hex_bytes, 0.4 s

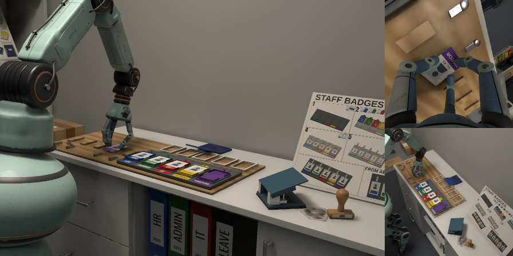R -279 441 1592, -18 95 -24, -98 -15 14, 41, tips 0 -30 147, 20 11 144, -25 20 147. Base. Camera 477, 0 23 97, 100 -2 0

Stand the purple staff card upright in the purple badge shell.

81980F7A3800800800D14800800800800800800800800800800800800
